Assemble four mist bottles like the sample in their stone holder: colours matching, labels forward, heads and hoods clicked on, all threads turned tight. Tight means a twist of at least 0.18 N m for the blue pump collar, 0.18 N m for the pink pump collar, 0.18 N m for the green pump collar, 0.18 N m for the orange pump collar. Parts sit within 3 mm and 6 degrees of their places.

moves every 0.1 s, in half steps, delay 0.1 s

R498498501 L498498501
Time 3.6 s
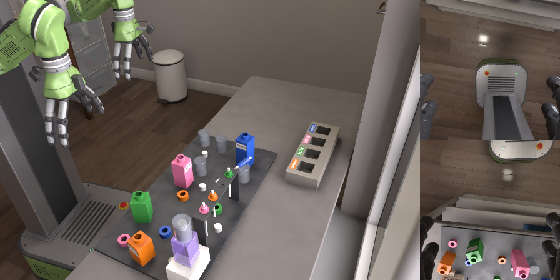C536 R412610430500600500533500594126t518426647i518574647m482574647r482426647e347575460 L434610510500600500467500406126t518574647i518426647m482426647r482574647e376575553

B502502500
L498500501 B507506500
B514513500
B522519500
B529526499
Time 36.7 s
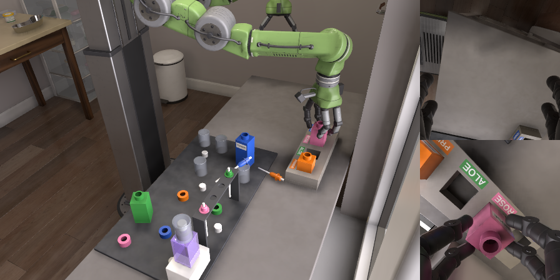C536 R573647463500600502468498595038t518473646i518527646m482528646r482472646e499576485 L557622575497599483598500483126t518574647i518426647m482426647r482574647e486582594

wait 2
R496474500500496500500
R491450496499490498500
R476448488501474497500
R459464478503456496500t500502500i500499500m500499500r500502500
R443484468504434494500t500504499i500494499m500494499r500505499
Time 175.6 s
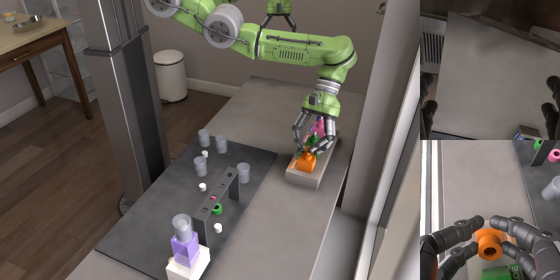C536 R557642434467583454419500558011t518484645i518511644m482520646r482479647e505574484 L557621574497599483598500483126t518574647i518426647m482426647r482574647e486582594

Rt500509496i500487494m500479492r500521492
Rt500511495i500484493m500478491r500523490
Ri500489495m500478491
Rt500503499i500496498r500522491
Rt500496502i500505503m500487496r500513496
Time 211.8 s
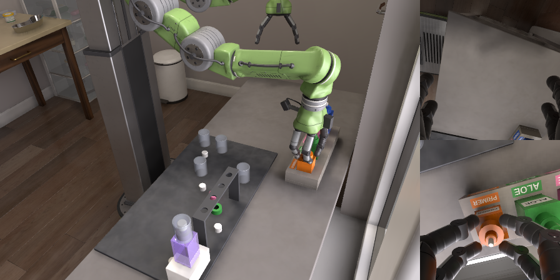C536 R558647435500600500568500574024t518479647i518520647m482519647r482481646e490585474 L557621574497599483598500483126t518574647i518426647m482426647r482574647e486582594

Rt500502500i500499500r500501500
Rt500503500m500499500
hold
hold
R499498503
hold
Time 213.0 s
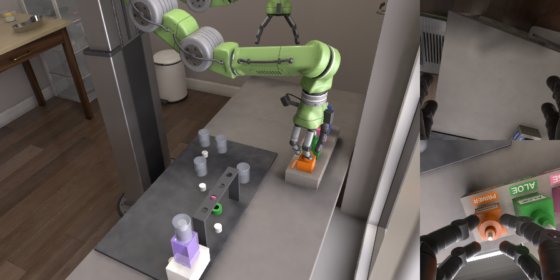C536 R557642435502600499568500574022t518481647i518519647m482519647r482480646e489585474 L557621574497599483598500483126t518574647i518426647m482426647r482574647e486582594

R434428552471498470500t500497500i500503500m500503500r500497500
R417432565465498462500
R407440573460498458500t500496500i500505500m500505500r500495500
R403446574458496454500t500498500i500503500m500502500r500497500
R403452574457496452500t500496500i500505500m500504500r500495500
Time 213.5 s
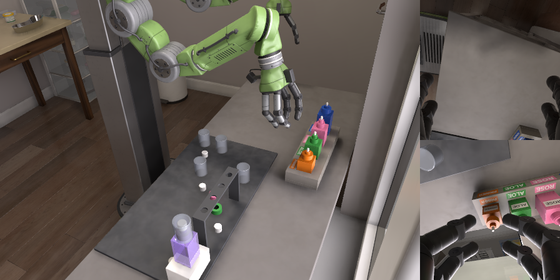C536 R542625447530592474566500575031t518476647i518523647m482524647r482477646e461602493 L557621575497599483598500483126t518574647i518426647m482426647r482574647e486582594

R403456574460498453500m500503500
R411466568466498461500
R425480559473498469500
R445502542481498476500
R465518527487498484500e406464483
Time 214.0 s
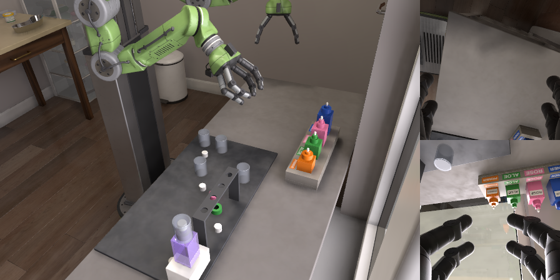C536 R520614464559563449565501576039t518472647i518528647m482528647r482472646e412604507 L557621575497599483598500483126t518574647i518426647m482426647r482574647e486582594

R482518514494498492500e449474488
hold
R499502503
hold
hold
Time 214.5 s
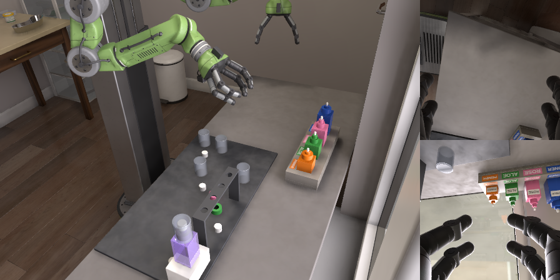C536 R515617468564556447564500577040t518472647i518528647m482528647r482472646e400599505 L557621574497599483598500483126t518574647i518426647m482426647r482574647e486582594

hold
B499493500
B497482500
B496468501
B494456501
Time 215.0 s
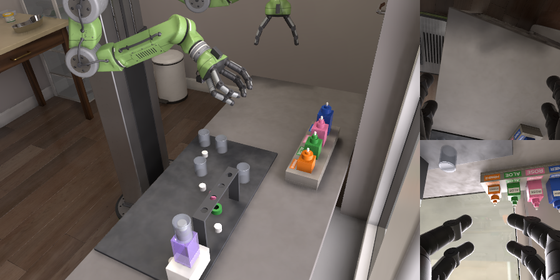C536 R514616465564556446564501577040t518472647i518528647m482528647r482472646e399599502 L556622572497598482598500483126t518574647i518426647m482426647r482574647e485582591

B493447501
B492441500
B492439500
B491441501
B492446501
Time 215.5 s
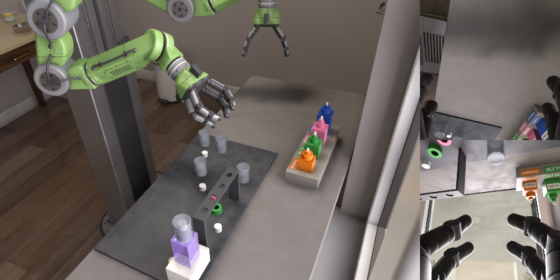C536 R499617438564556447564500577040t518472647i518528647m482528647r482472646e386599478 L541621545497599483598500483126t518574647i518426647m482426647r482574647e472582567

B493453501
B495463500
B497477500
B499490500
hold
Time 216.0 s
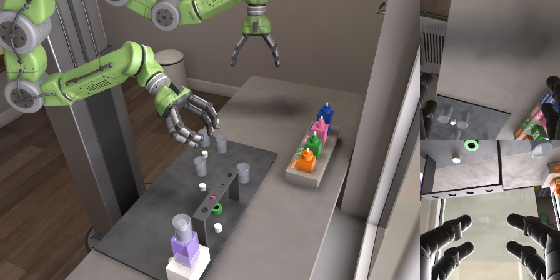C536 R490617420564556447564500577040t518472647i518528647m482528647r482472646e376599458 L532621527498599484599500483126t518574647i518426647m482426647r482574647e461582548

hold
hold
hold
hold
hold
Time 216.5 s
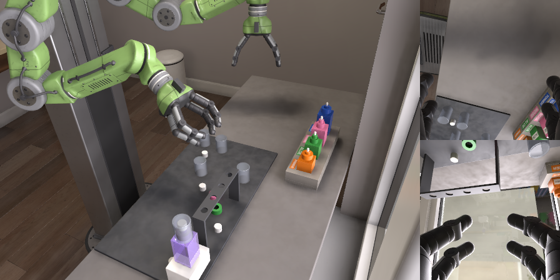C536 R491616422564556447564500577040t518472647i518528647m482528647r482472646e376599458 L533622529497598483599500483126t518574647i518426647m482426647r482574647e461582548

hold
hold
hold
R499502503 L499502503
R498512501e500514500 L498512501e500514500
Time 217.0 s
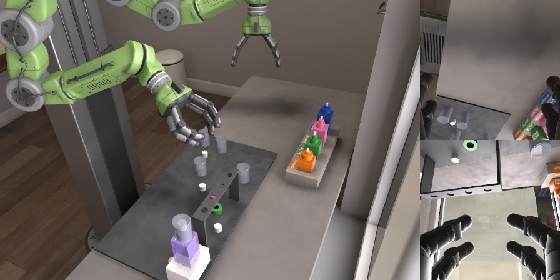C536 R491617422564556447564500577040t518472647i518528647m482528647r482472646e376599458 L532622528497599483599500483126t518574647i518426647m482426647r482574647e461582548

R497528499e500530500 L499526498e500528500
R499542498e500542500 L499542498e500542500
R500552500e498542501 L500552500e498550501
R500552500e498544501 L498552501e498550501
R498548501e498544501 L498548501e498548501
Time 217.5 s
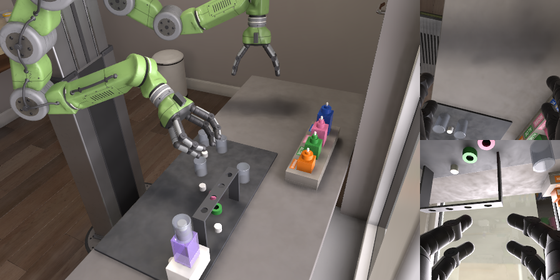C536 R491627421564556447564500577040t518472647i518528647m482528647r482472646e375606458 L532631528497599483599500483126t518574647i518426647m482426647r482574647e461590548

R498542501e500546500 L498544501e500544500
R498544501e500546500 L498544501e500546500
R498546501e500546500 L498546501e500546500
R498546501e500546500 L500544500e500546500
R500544500e500546500 L500544500e500546500
